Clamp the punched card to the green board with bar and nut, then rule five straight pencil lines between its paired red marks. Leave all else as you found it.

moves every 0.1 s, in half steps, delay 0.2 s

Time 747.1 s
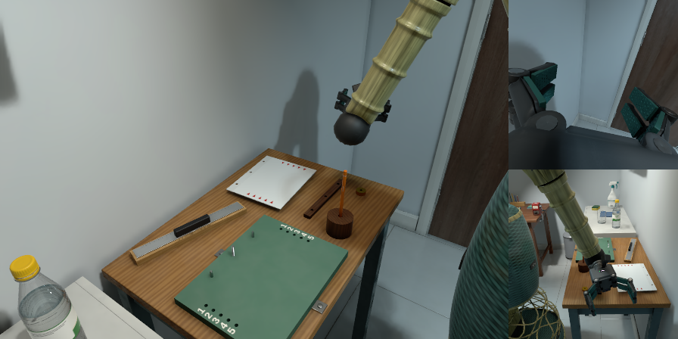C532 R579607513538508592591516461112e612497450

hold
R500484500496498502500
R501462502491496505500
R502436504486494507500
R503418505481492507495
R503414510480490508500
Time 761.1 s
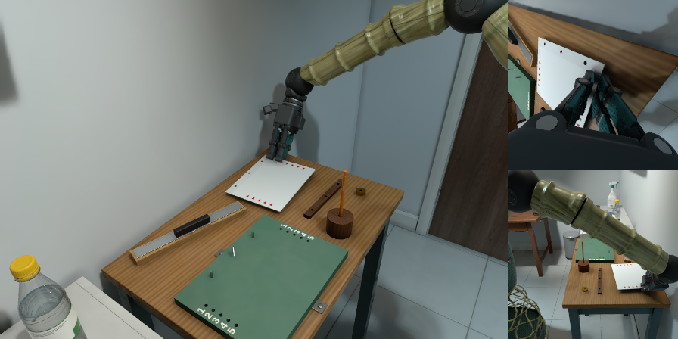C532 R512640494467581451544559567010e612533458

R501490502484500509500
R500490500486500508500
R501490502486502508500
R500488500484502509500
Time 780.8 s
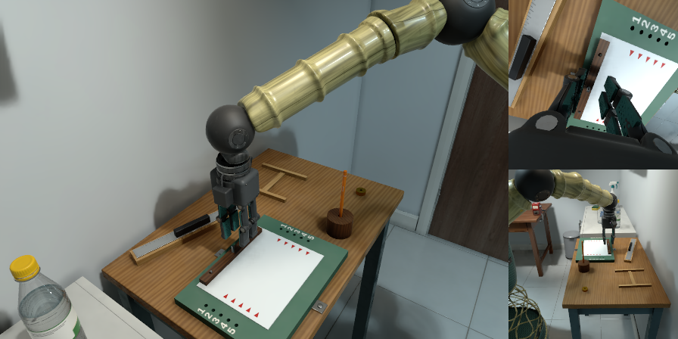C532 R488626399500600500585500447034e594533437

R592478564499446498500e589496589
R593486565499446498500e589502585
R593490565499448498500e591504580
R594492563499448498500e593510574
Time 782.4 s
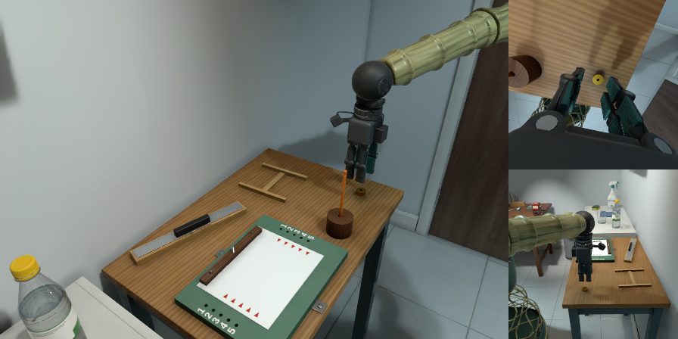C532 R563627451499600500563500578041e672547492

hold
hold
hold
hold
hold
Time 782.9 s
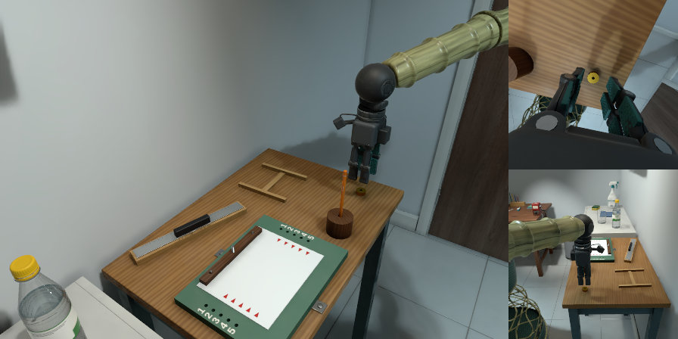C532 R565628452499600500560500580041e675549493

R501520497
R501540497
R502548499
R502546499
R502540499
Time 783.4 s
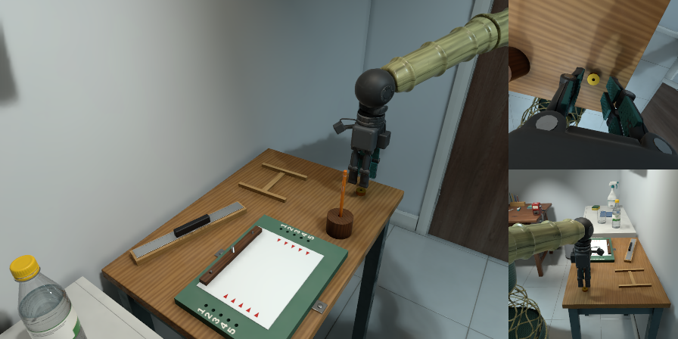C532 R565633451500600500560500580041e674550494

R501534497e492516506
R499518498e494512505
Re499506503
hold
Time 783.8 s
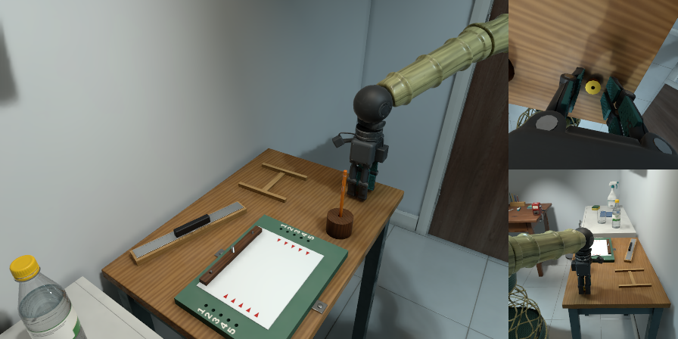C532 R565642451500600500560500580041e672553495

hold
R500500500499500498460
hold
hold
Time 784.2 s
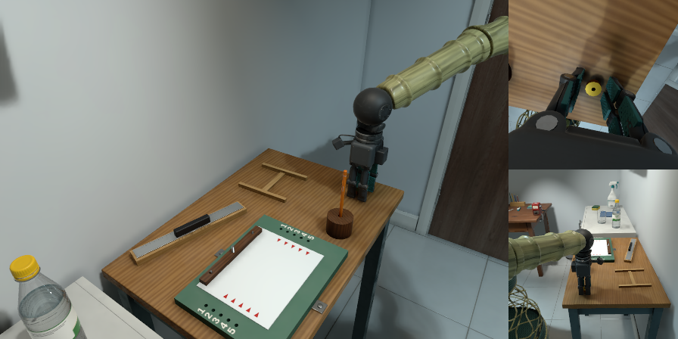C532 R565642451499600500560500580041e672554495

hold
hold
hold
R500486500
R500472500
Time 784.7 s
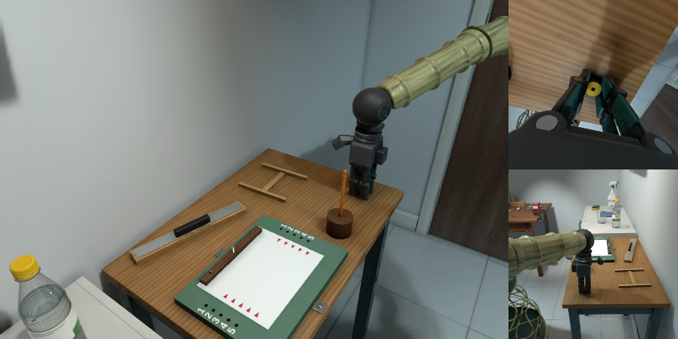C532 R565642451500600500560500580021e672554495

R499462498
R496456495
R480448485500494500500e489480490
R462440473502488499500e465476485
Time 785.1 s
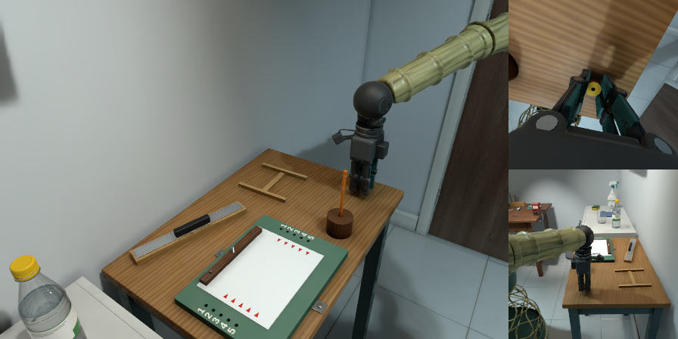C532 R565637451500600500560500580021e673551494

R440438459502482499500
R426440448500478500500
R416450441498478501500
R413460438498478501500e408482467
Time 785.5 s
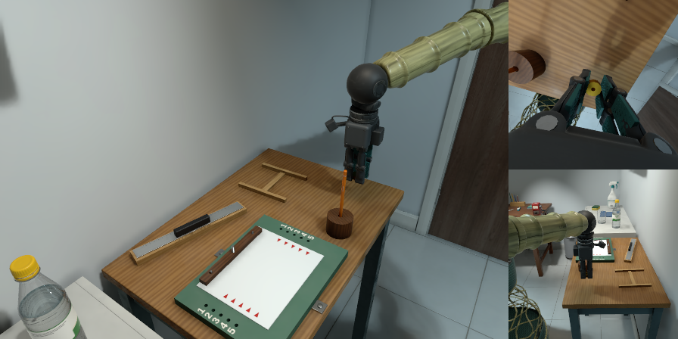C532 R557625446500600500553499585021e666546491

R410472437501476502500e406492466
R409478436501476502500e403494460
R409484434501478502500e404498458
R409490434499478503500
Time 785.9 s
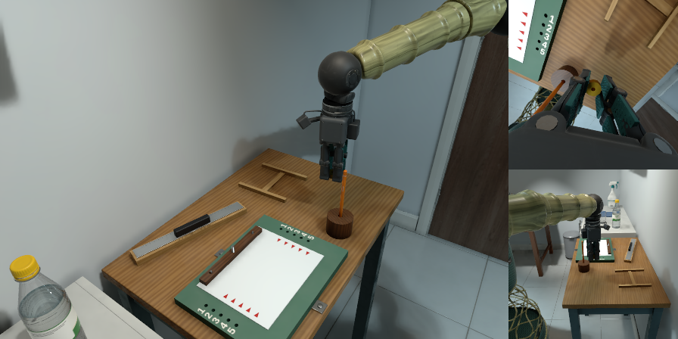C532 R539616433501600500538500593021e646541483

R408500436498478501500
R408504436500478500500e405514451
R409510434501478502500e407520450
R409520436499478503500e410524446
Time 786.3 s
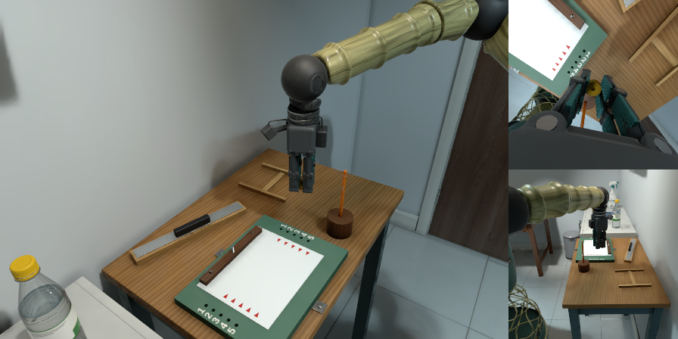C532 R519614419501600500522500598021e625541473

R410528437499478503500e412530445
R414536440501476502500e416536446
R426540448501478502500e428536451
R440542459501484502500e445534461
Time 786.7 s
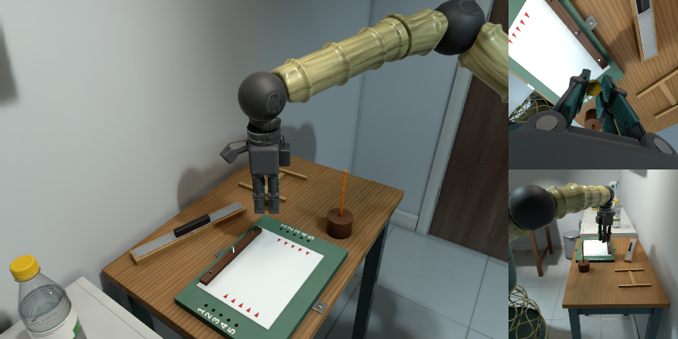C532 R499617405501600500505500600021e604546461

R457538473499488503500
R472532482499492503500
R484524490501496502500
R490516493501498502500
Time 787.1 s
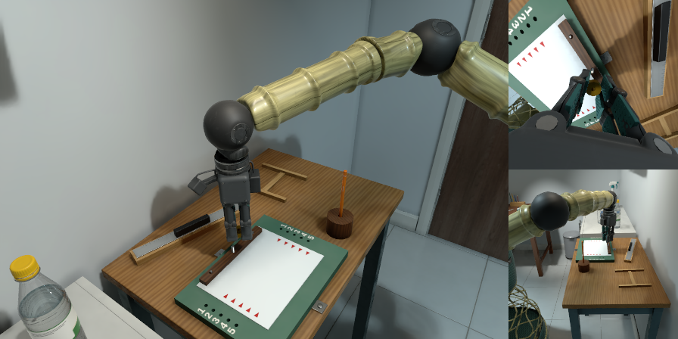C532 R486626396501600500492500600021e591554451

R494508496500498500500
hold
R501500502
hold
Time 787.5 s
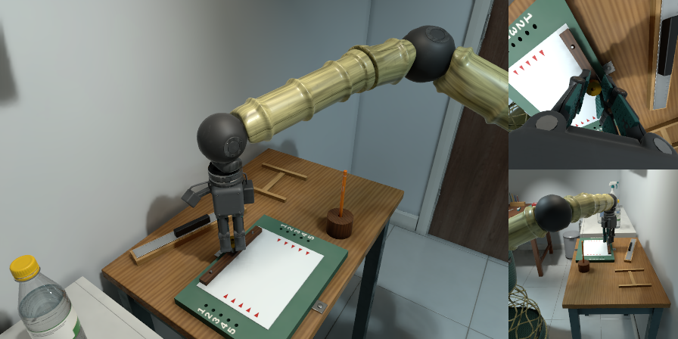C532 R483629394500600500489500599021e588556449

hold
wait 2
R500500500
R501502502
R501504502
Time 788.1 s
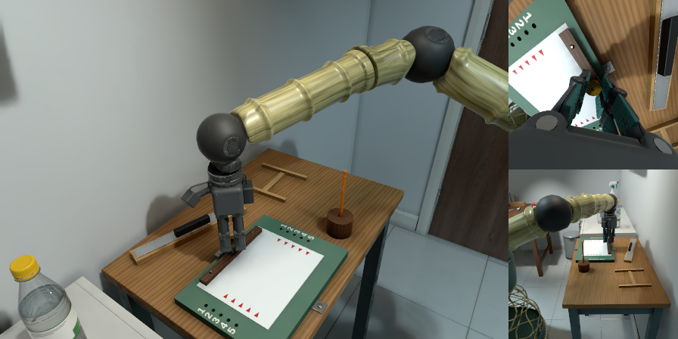C532 R483630394500600500489500599021e588556450

R501506502
R500510500
R499510498
R500512500
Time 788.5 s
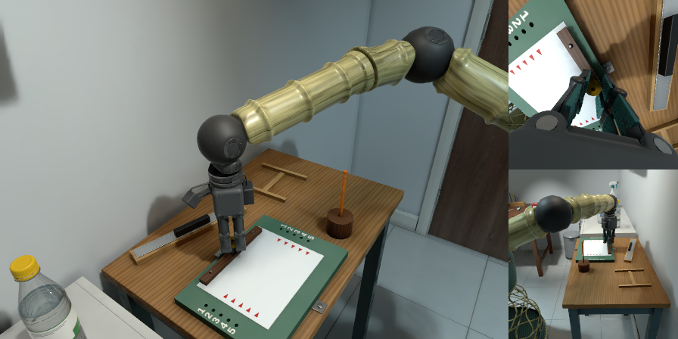C532 R483631395500600500489500599021e588556450

R500512500
R500510500
R500510500
R500508500
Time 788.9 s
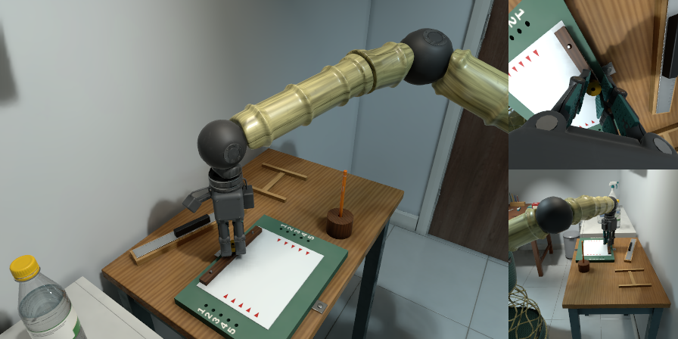C532 R483633395500600500489500599021e588557450

R500500500
hold
hold
hold
hold
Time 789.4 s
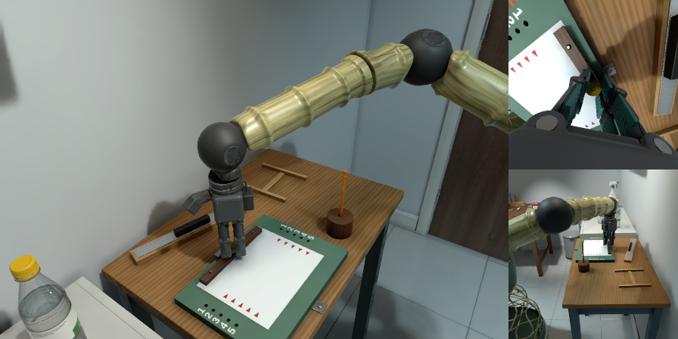C532 R483634394500600500489500599021e587558450

hold
R501500502500544500500
R501500502500586500500e504470485
R501498502502602499500
R501498502502604499500e503464477
R501498502502604499500
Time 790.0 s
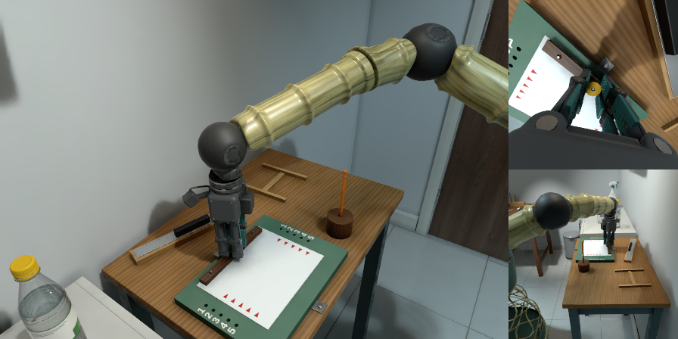C532 R483634394500600500529500596021e588555448

R501498502502604499500e502462471
R501498502504604498500
R501498502504604498500e501462464
R501498502502604499500
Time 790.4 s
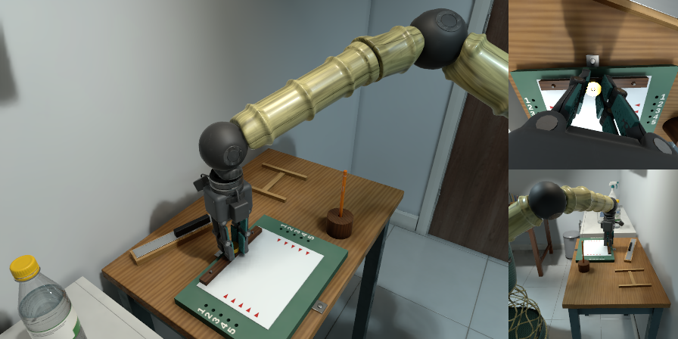C532 R483634394500600499587501549021e589547443

R501498502501604497500
R501498502501604497500
R501498502503604497500e500464452
R501498502503604497500
